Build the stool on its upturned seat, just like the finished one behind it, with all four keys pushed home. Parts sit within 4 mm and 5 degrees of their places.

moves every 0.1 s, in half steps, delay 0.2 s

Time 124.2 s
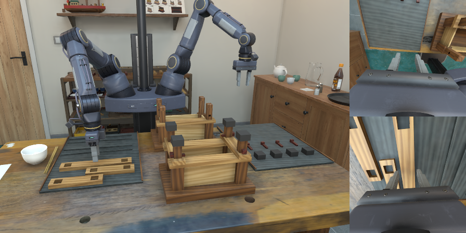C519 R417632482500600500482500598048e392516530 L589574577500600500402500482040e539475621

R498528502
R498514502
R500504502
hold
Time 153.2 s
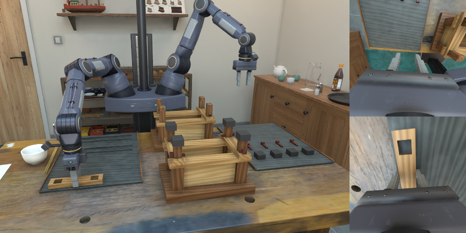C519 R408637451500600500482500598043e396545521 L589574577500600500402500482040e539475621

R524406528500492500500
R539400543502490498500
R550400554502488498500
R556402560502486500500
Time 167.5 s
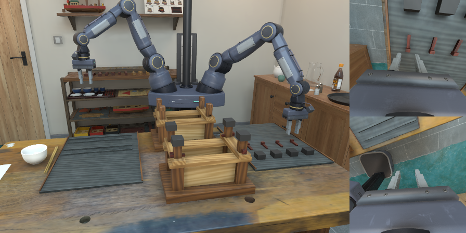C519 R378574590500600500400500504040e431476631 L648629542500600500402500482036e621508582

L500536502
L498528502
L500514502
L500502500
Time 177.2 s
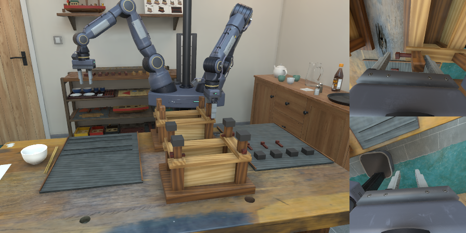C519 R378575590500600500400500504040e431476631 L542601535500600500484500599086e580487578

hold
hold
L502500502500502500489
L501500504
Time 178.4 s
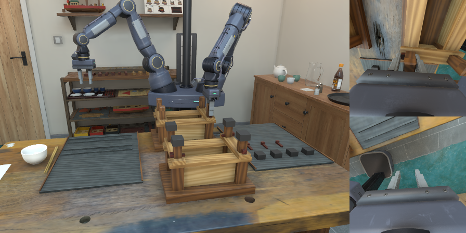C519 R378575590500600500400500504040e431476631 L541601538500600500482500598037e579486579

hold
hold
L501498504
hold
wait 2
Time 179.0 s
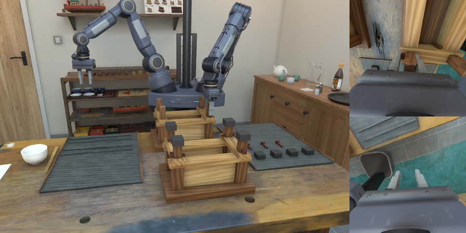C519 R378575590500600500400500504040e432476631 L541601539500600499482501598037e579486579

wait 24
L502498502502500502511
hold
L503498504500500500500
hold
L500496502
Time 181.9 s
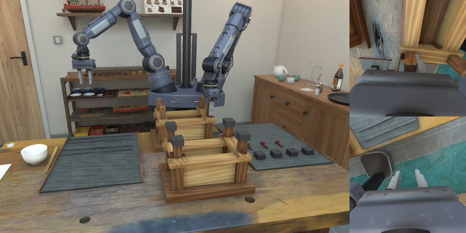C519 R378575590500600500400500504040e432476631 L541601539500600500482500598045e579486579

L500482500
L502462500
L504432499
L512412496498496500488
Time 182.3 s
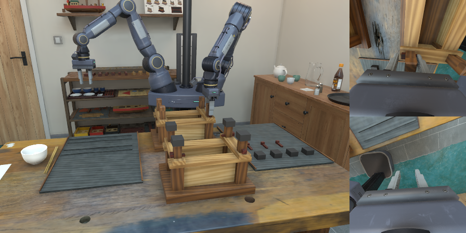C519 R378575590500600500400500504040e431476631 L541598539500600500482500598048e580484582

L542416482494482503500
L576426468490468503500
L604446460489458506500
L614460461489452506500
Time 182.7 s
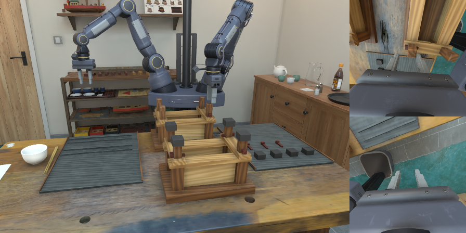C519 R378575590500600500400500504040e431476631 L547581536499600496473503596036e587479593

L621472468493444507500
L622484480495440507500
L620498492499440506500
L619514502501440506500
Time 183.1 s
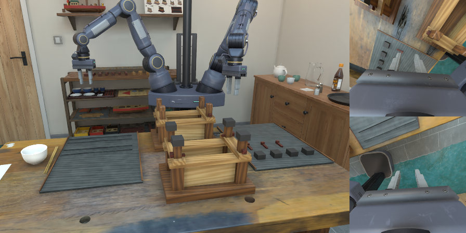C519 R378574590500600500400500504040e431476631 L572573528497599489439507579036e594477601

L610540510503442504500
L605564516504444503500
L589582520506450503500
L580594524508454501500
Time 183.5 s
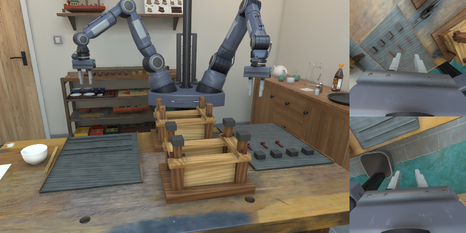C519 R378574590500600500400500504040e431476631 L597579529498599489410503544036e598479600

L574600525508458501500
L572600525506458499500
L572600525506458499500
L565592522506462501500
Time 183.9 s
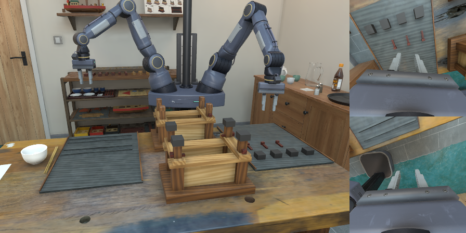C519 R378574590500600500400500504040e431476631 L614600533499600495401500511036e603487589

L551584519506470501500
L534572514504480499500
L517556506500490500500
L506540503500496500500
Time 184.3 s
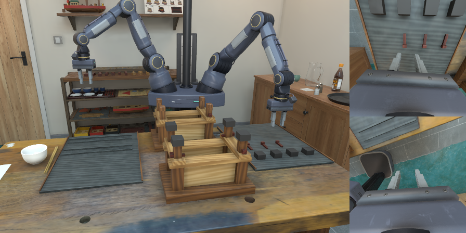C519 R378574590500600500400500504040e431476631 L626618537500600500401499487036e608497581

L500520502
L500506502
hold
hold
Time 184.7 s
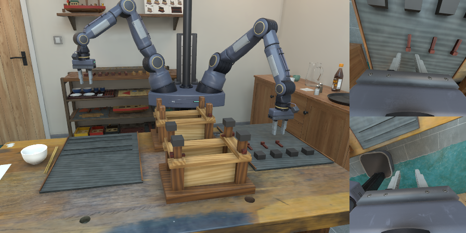C519 R378574590500600500400500504040e432476631 L628628538500600500402500482036e610503577

L498510500
L498524500
L498536502
L498540502
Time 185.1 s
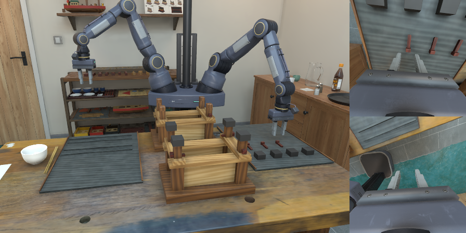C519 R378574590500600500400500504040e432476631 L628629538500600500402500482036e610504576

L498534502
L500526502498500498500
L500514502
L500504502500500500500
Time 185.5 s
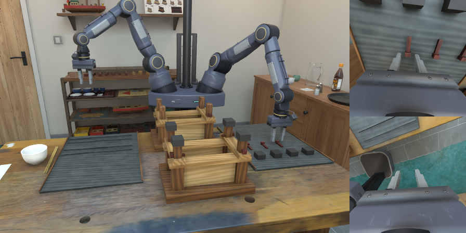C519 R378574590500600500400500504040e431476631 L628638538500600500402500482036e612510572

hold
L500498502500500500464
hold
hold
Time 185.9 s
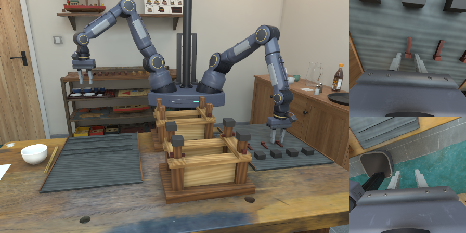C519 R378574590500600500400500504040e432476631 L628638538500600500402500482036e612511572

hold
hold
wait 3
L500484500
L498464502500502500500
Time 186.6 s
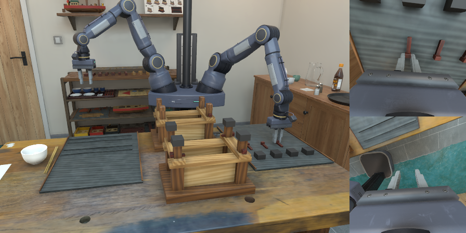C519 R378574590500600500400500504040e432476631 L628638538500600500402500482015e612511572

L491442509502506500500
L482428517502514502500
L463426529506530501500
L443428544508544501500
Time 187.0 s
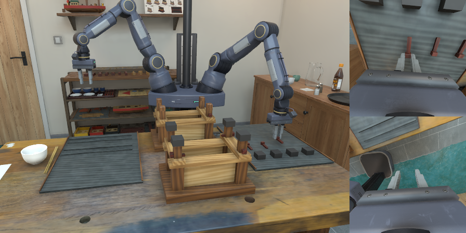C519 R378574590500600500400500504040e432476631 L627629539500600500401500485015e609502577

L432434553510554501500
L427436558512558500500
L427438556512558500500
L427440556512558500500
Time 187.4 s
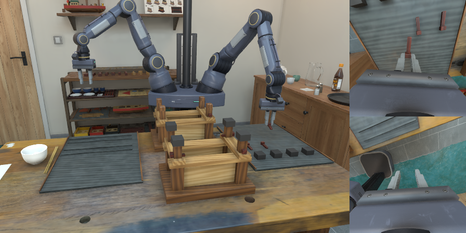C519 R378574590500600500400500504040e432476631 L616616547501600505401500515015e604491585

L423448557510558503500
L421458557509558505500
L419472555507558505500
L412484552505558507500
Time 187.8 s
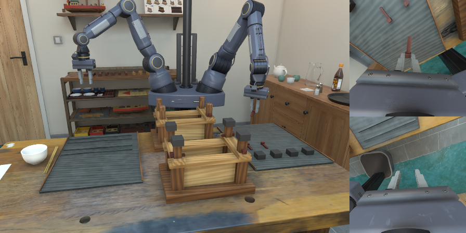C519 R378574590500600500400500504040e431476631 L597602561505599513420496560015e597479600

L406490551503558508500
L401488547499556510500
L400478537491548511500
L407470526485538510500
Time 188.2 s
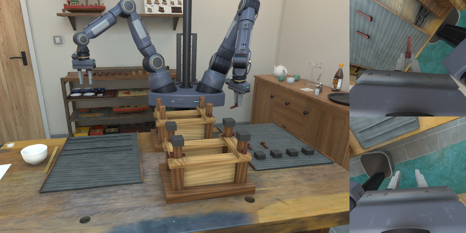C519 R378574590500600500400500504040e431476631 L578598572506599513454491588015e594476605

L423480516485526510500
L441496508489516510500
L460516503493508505500
L474530501496504503500
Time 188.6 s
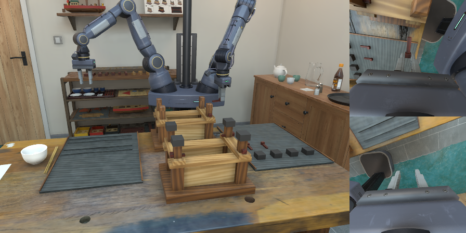C519 R378574590500600500400500504040e431476631 L561594577503600503478497598015e592474610

L486530500
L494524501
L498516500
L498510500
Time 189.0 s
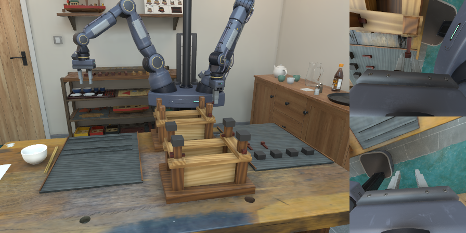C519 R378575590500600500400500504040e431476631 L554599577500600500482500598015e588475603

hold
hold
L502500502
hold
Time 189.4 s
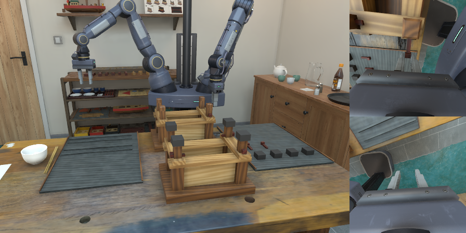C519 R378574590500600500400500504040e431476631 L553602576500600500482500598015e587476599

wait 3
L496502501
L490504499500502498500
L488502498
L486500498
L486500498
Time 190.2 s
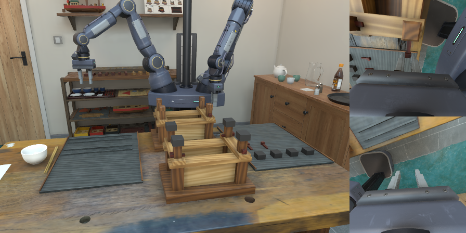C519 R378575590500600500400500504040e431476631 L552602576501600500483500599015e584476597

L488500500
hold
hold
L496500501
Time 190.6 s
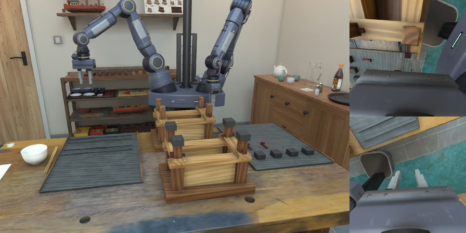C519 R378574590500600500400500504040e431476631 L550602576502600500483500598015e583476596

hold
L500500502500500500500
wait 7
L500500502500500500511
hold
hold
hold
hold
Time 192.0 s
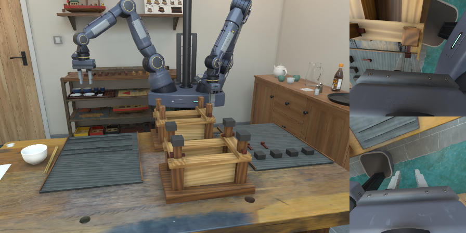C519 R378574590500600500400500504040e431476631 L549602576502600500482500598015e583476596

L502498502
L502498502500500500540
L500490502500502502540
L496478503500508502540
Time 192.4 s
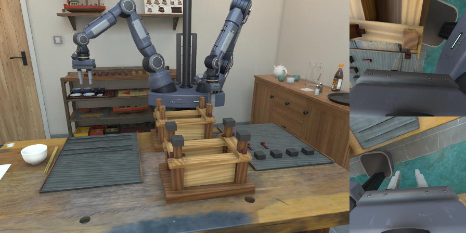C519 R378575590500600500400500504040e431476631 L549602576502600501483500598033e583477596

L494476501500524500540
L492486499500544500536
L488494498500558502500
L488496498500562502500
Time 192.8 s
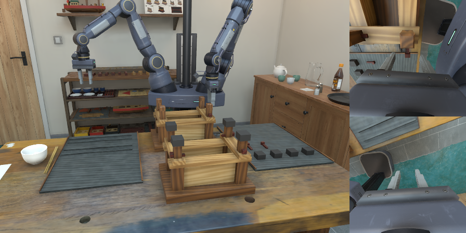C519 R378574590500600500400500504040e431476631 L548598575501600500501500600081e586476599

L486498500500564500500
L486500500498564500500
L486500498498562500500
L486500498500562500500
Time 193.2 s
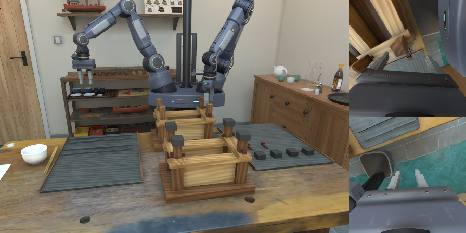C519 R378574590500600500400500504040e431476631 L545598575501600500541499591102e586477597

L486500500500560500500
L486502500500562502500
L490504501500564502500
L498508502500562500474
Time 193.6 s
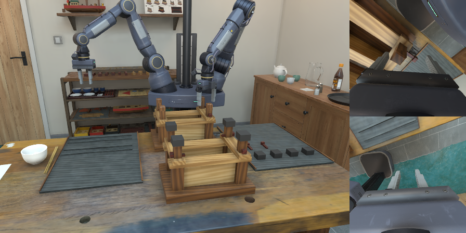C519 R378575590500600500400500504040e431476631 L541598574501600499578500562102e587478594

L504510501500552500500
L506510503500538500460
L504506503500524500500
L502502502500510500500
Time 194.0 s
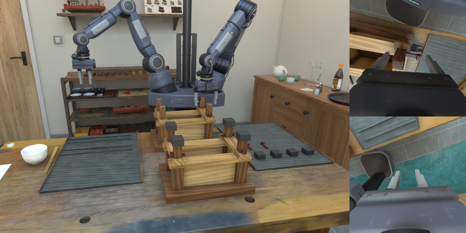C519 R378575590500600500400500504040e431476631 L541600574500600500598500522085e588481589

hold
hold
hold
L504500501500500502488
L500500502
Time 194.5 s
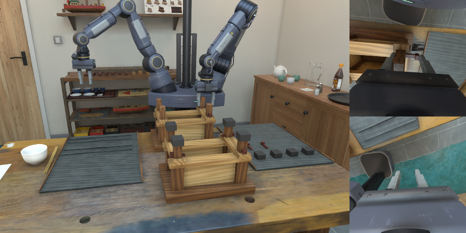C519 R378575590500600500400500504040e431476631 L541601574500600500598500517065e588482589

L496500501500500500479
L492500501
L494500501498500500479
L494502501
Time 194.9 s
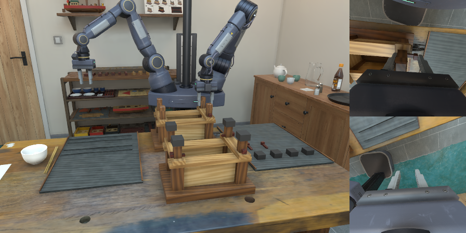C519 R378575590500600500400500504040e431476631 L540600574500600500599500517050e588482589

L496502501500500500479
L496502501
L494502501
L494500501
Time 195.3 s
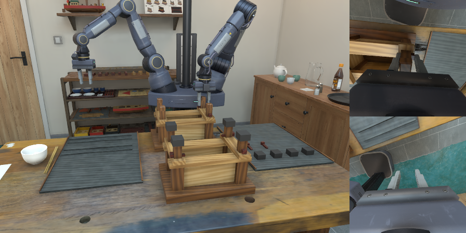C519 R378575590500600500400500504040e431476631 L538601573500600500599500517037e587482587

hold
hold
hold
hold
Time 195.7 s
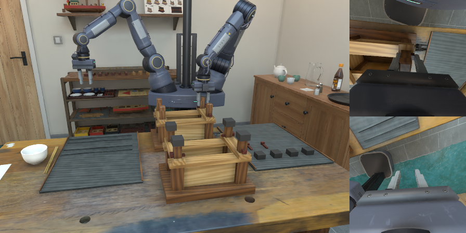C519 R378574590500600500400500504040e431476631 L537601573501600500599499517037e586482587

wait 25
L500500502500500502511
hold
hold
hold
hold
hold
L502498502
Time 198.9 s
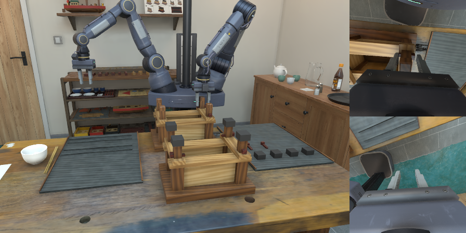C519 R378575590500600500400500504040e431476631 L537601573500600500599500517048e586482587

L502488502
L503470504
L503442504498498498500
L504416501498498498488
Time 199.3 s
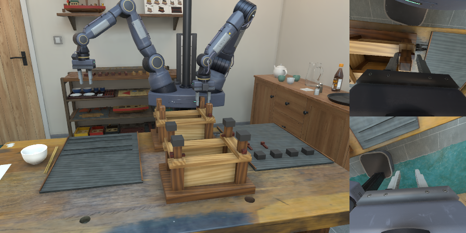C519 R378575590500600500400500504040e431476631 L537599573500600500599500517048e586482587

L523414489496484499500
L549436471493462495500
L567456459491446493500
L573470454487440494500
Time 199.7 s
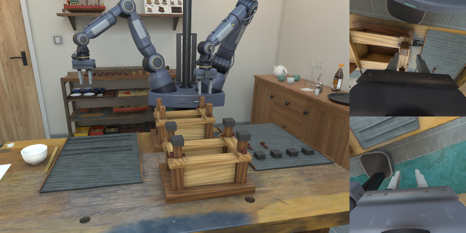C519 R378575590500600500400500504040e431476631 L542582570503600496595499531036e593476606

L575476456487438492500
L571478458487440492500
L571480458487440492500
L569482461487440496500
